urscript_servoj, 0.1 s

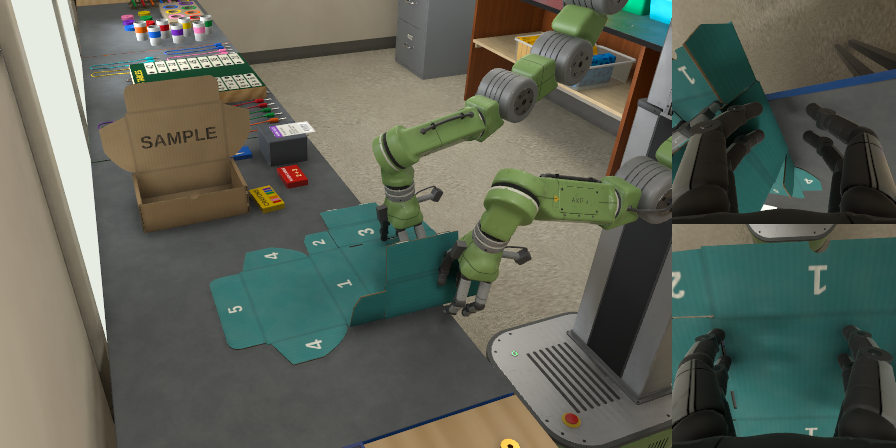R joints -15 29 32 28 44 -120 -33, 572 -50 777, -15 0 -99, 1 100 0, 126, tips 18 -74 146, 18 74 147, -18 75 146, -18 -75 146. L joints 3 4 42 61 59 -122 -64, 574 154 819, 15 -27 -95, 31 92 -22, 48, tips 19 32 147, 18 -32 147, -18 -32 147, -18 32 147. Torso joints 678. Base. Camera 1080 884 1534, -29 -79 -55, -94 35 0
servoj([-0.2683, 0.5017, 0.5672, 0.4835, 0.7593, -2.0979, -0.5742]) # right
rq_move(0) # right
set_thumb([0.018, -0.074, 0.146]) # right
set_index([0.018, 0.074, 0.147]) # right
set_middle([-0.018, 0.075, 0.146]) # right
set_ring([-0.018, -0.075, 0.146]) # right
servoj([0.0533, 0.0664, 0.7277, 1.0709, 1.0248, -2.1341, -1.1254]) # left
rq_move(159) # left
set_thumb([0.019, 0.032, 0.147]) # left
set_index([0.018, -0.032, 0.147]) # left
set_middle([-0.018, -0.032, 0.147]) # left
set_ring([-0.018, 0.032, 0.147]) # left
set_torso([0.678])
set_base([0.000, 0.000, 0.0000])

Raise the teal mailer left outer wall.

servoj([-0.2647, 0.5360, 0.5159, 0.4584, 0.7520, -2.0748, -0.6003]) # right
set_thumb([0.018, -0.073, 0.147]) # right
set_index([0.018, 0.074, 0.146]) # right
set_middle([-0.018, 0.060, 0.151]) # right
set_ring([-0.018, -0.056, 0.152]) # right
servoj([0.0133, 0.1655, 0.6993, 0.9246, 1.0490, -2.1305, -0.9702]) # left
set_thumb([0.019, 0.032, 0.146]) # left
set_middle([-0.018, -0.033, 0.147]) # left
set_torso([0.677])
set_base([0.000, 0.000, 0.0003])
